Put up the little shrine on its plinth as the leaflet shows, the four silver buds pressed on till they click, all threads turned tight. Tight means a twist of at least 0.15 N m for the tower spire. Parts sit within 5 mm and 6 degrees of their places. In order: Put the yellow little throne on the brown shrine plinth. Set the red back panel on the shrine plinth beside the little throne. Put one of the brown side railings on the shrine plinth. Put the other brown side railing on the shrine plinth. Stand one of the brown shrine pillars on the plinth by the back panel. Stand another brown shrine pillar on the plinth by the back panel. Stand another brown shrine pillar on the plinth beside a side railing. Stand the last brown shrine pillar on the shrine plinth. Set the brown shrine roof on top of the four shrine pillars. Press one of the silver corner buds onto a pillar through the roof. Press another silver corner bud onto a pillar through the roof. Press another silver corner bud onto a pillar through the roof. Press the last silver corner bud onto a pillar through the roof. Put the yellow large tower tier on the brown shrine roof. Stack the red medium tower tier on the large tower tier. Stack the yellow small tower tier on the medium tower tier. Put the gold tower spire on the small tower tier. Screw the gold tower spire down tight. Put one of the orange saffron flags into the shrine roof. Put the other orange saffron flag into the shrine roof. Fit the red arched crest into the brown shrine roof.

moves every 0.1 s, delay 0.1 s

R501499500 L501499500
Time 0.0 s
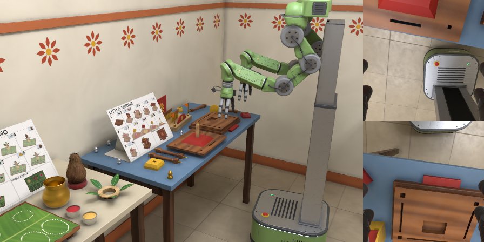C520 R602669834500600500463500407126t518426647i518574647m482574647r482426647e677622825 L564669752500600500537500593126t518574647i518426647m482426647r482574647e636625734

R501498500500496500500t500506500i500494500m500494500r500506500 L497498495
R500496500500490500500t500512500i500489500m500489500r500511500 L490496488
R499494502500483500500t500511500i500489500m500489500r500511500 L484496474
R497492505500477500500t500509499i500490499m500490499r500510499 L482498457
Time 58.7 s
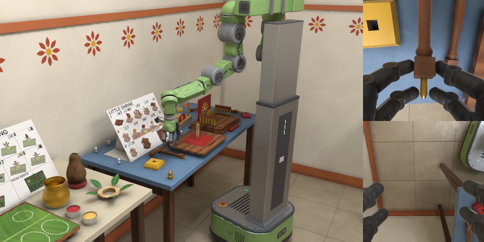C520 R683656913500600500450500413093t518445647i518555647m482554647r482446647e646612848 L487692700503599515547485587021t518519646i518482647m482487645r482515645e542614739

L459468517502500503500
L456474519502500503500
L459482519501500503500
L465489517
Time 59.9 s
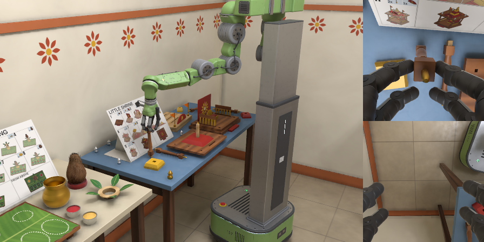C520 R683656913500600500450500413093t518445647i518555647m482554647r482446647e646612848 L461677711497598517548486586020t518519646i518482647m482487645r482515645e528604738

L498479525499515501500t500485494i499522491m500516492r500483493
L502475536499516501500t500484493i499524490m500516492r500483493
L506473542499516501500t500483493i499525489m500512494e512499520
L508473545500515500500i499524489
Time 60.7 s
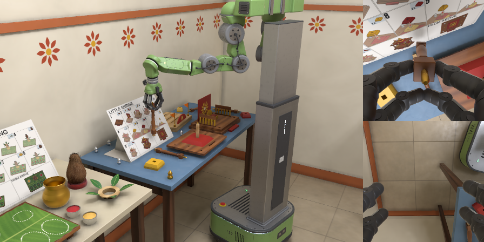C520 R683656913500600500450500413093t518445647i518555647m482554647r482446647e646612848 L464657743501599513581491558018t518517646i518483646m482495642r482507642e537600752

L512481549501511500500i499525489
L513482549501511500500i499525489
L514484549501511500500i499525489
L514485549500511500500i499525489
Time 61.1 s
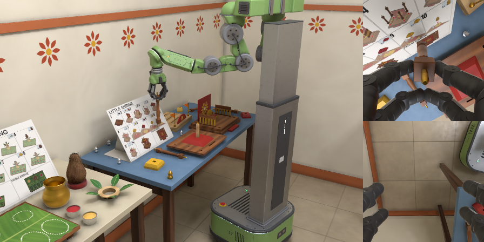C520 R683656913500600500450500413093t518445647i518555647m482554647r482446647e646612848 L469649765502599512589493544018t518517646i518483647m482495642r482507642e542604759

L515486549500510500500i499525489
L516487549501510500500i498525489
L517488548501511500500i498525489
L519490548501512500500i498525489
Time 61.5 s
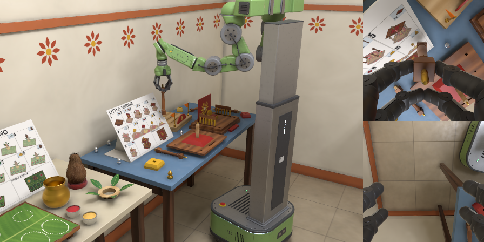C520 R683656913500600500450500413093t518445647i518555647m482554647r482446647e646612848 L475644786503599511595494530018t518517646i518483647m482495642r482507642e545605764

L521492548501512500500i498525489
L522493548500513500500i498525489
L524495546500514500500i498525489
L528498544501515501500i498525489
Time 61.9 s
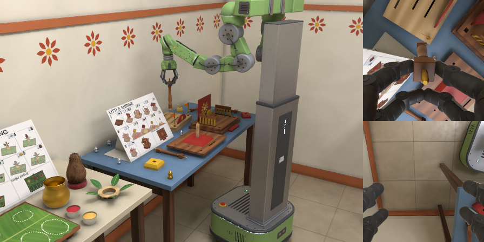C520 R683656913500600500450500413093t518445647i518555647m482554647r482446647e646612848 L484640808504599510599495511018t518517646i518483647m482495642r482507642e546605770

L531502540502516501500i498525489
L534506535501517501500i498525489
L535511526501518501500i498525489
L535515516501518501500i498525489
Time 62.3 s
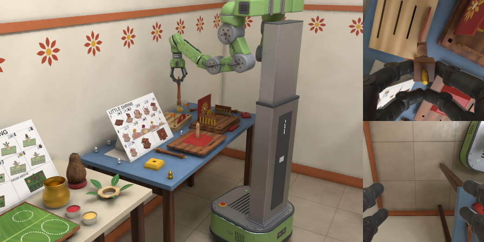C520 R683656914500600500450500413093t518445647i518555647m482554647r482446647e646612848 L497642825504600509599497486018t518517646i518483647m482495642r482507642e550606774

L533518507501518501500i498525489
L531521498501518500500i498525489
L528523491501517500500i498525489
L525526487501516501500t501483493i498525489
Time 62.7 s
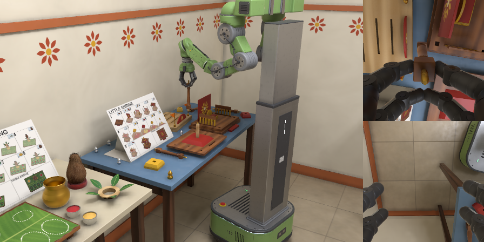C520 R683656914500600500450500413093t518445647i518555647m482554647r482446647e646612848 L511651827505600508591499460018t518517646i518483647m482495642r482507642e557613770

L520527488501509500500i498525489
L515528491500503499500i498525489
L511524496i498525489
L509519500i498525489
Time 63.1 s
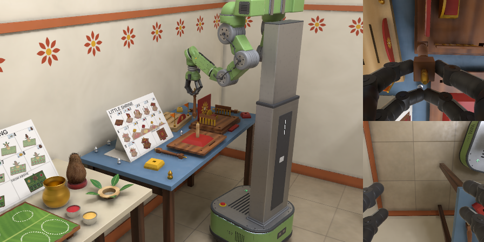C520 R683656913500600500450500413093t518445647i518555647m482554647r482446647e646612848 L520663824505600508586500449018t519517646i518483647m482495642r482507642e564621763

L505510501i498525489
Li498525489
L501500499i498525489
Li498525489
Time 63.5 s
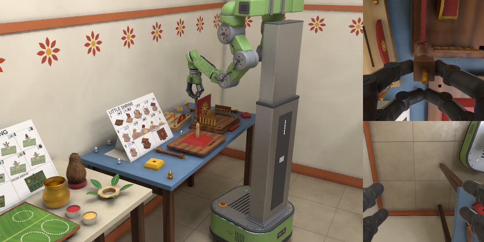C520 R683656914500600500450500413093t518445647i518555647m482554647r482446647e646612848 L521666824505600508586500449018t519517646i518483647m482495642r482507642e566624762

Li498525489
Li498525489
Li498525489
L500501496i498525489
L501502493i498525489
L501503494i498525489
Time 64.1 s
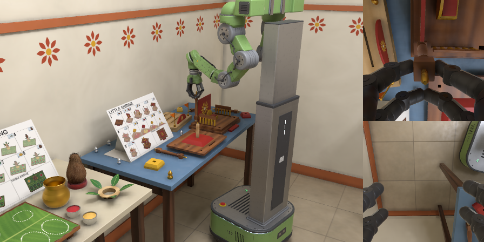C520 R683656913500600500450500413093t518445647i518555647m482554647r482446647e646612848 L522667824505600508586500449018t519517646i518483647m482495642r482507642e566624761

L500504497i498525489
L499504499i498525489
L498503500i498525489
L493502500i498525489
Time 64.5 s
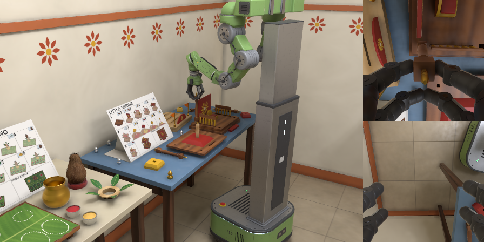C520 R683656913500600500450500413093t518445647i518555647m482554647r482446647e646612848 L522668822505599508586500449018t519517646i518483647m482495642r482507642e567625761

L486502498i499525489
L479504494i499525489
L475505489t499484494i499525489
L479503488i499525489
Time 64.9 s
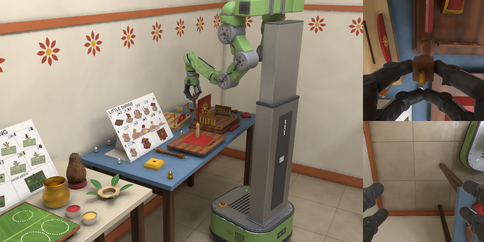C520 R683656913500600500450500413093t518445647i518555647m482554647r482446647e646612848 L516669822506599508586499449018t519517646i518483647m482495642r482507642e565625763

L485502489i499525488
L490502490i499526488
L494502491
L500501497
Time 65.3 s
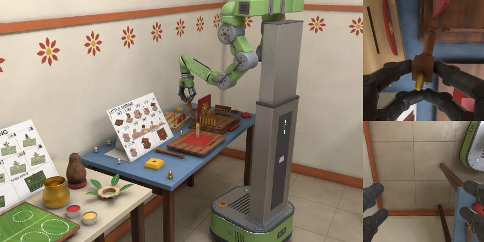C520 R683656913500600500450500413093t518445647i518555647m482554647r482446647e646612848 L509671817506599508586499449018t518516646i518482647m482495642r482507642e563626764

L506500504
L514498510500500501500
L521496514
L526497516i499526488
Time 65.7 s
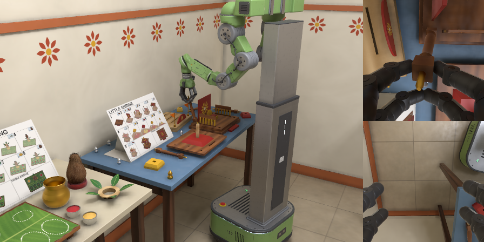C520 R683656913500600500450500413093t518445647i518555647m482554647r482446647e646612848 L512671819506600508586499449018t518517646i518482647m482495642r482507642e564626763

L527498515i499526488
L517499509i499525488
Li499524489
L500500499i499524489m500510495
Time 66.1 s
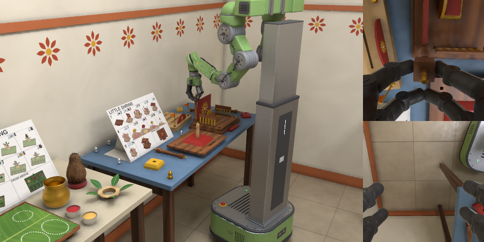C520 R683656913500600500450500413093t518445647i518555647m482554647r482446647e646612848 L521670825505600508586500449018t518517647i518484647m482495642r482507642e566625762

Li499523490
Li498523490
L500499499i498523490
Li498523490
Li498522491r500490496
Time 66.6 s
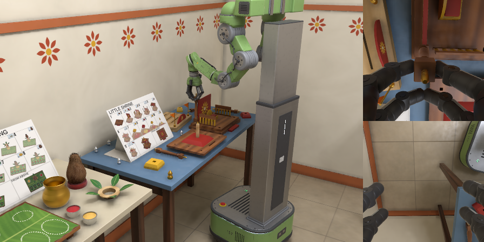C520 R683656913500600500450500413093t518445647i518555647m482554647r482446647e646612848 L521670825505600508586500449017t518517646i518484646m482495642r482507642e566625762

L500499498t500485494i498522491m500509496
Li498522491r500491496
Li498521491
Lt501486494i498520492m500508496r500492496
L500502499t500493497i499510496m500504498r500496498
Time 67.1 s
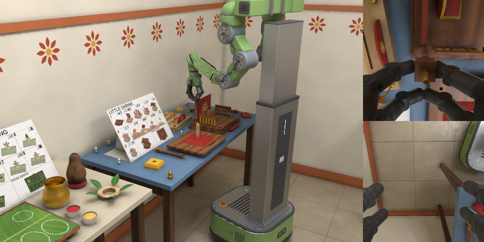C520 R683656913500600500450500413093t518445647i518555647m482554647r482446647e646612848 L521670825505600508586500449016t518517646i518484646m482495642r482506643e566625762

L500505499t499500500i500500501m500501500r500499500
L500506499t499501500i500499500m500499500r500501500
Lt500501500i500499500m500498500r500501500
L500500499t500502500i500499499m500498500r500502500
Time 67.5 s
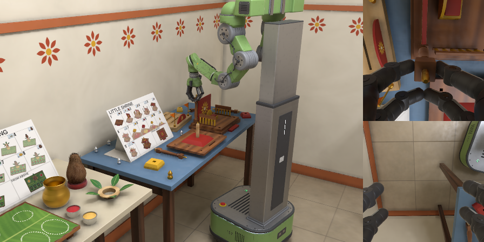C520 R683656913500600500450500413093t518445647i518555647m482554647r482446647e646612848 L521672825505600508586500449020t518519647i518482647m482494643r482508643e566625762

Lt500502500i500498500m500497500r500503500
Lt500508500i500492500m500487502r500513502
Li500492500m500485503r500514503
Lt501504500i500494500m500486503r500513503
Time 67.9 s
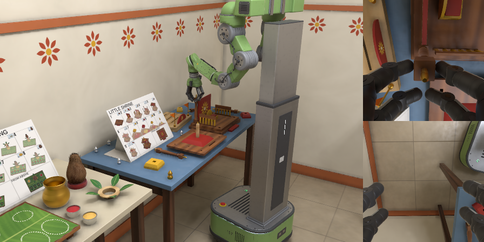C520 R683656913500600500450500413093t518445647i518555647m482554647r482446647e646612848 L521672825505600508586500449027t518522647i518479647m482489643r482512644e566625762

Lm500491502r500508502
hold
hold
L500493499
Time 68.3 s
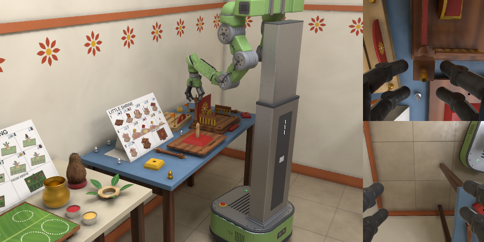C520 R683656913500600500450500413093t518445647i518555647m482554647r482446647e646612848 L521672825505600508586500449037t519527647i518474647m482475646r482525647e566625762

L499481498m500499500r500501500
L499470498
L499464498
L499471498
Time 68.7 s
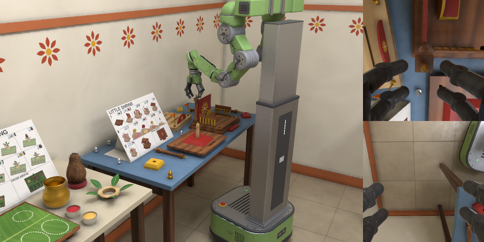C520 R683656913500600500450500413093t518445647i518555647m482554647r482446647e646612848 L521665825505600509586500449037t519527647i518474647m482474647r482526647e566622762

Re500499500 L500486498e498495502
hold
hold
hold
